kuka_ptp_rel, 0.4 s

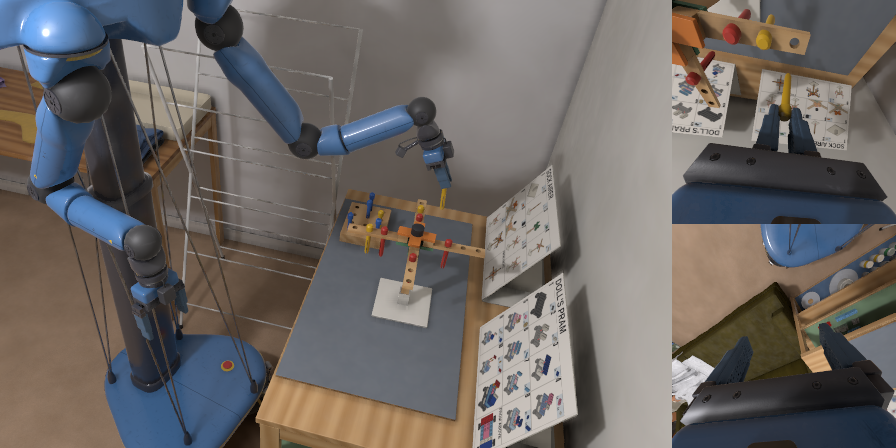R joints 8 -40 136 0 -88 0, 225 -236 973, 14 -2 -99, 14 99 0, 94. L joints 23 31 88 2 -92 -9, 647 453 1128, 42 15 -89, -25 97 4, 18. Torso joints 835. Base. Camera 927 -877 2004, -32 71 -63, 88 46 7

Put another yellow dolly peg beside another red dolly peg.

R: PTP_REL {A1 -0.05, A2 0.03, A3 -0.01, A4 -0.01, A5 -0.02, A6 0.05}
L: PTP_REL {A1 -8.12, A2 8.49, A3 -7.98, A4 -2.92, A5 -2.38, A6 7.61}
L: GRIP(0.0)
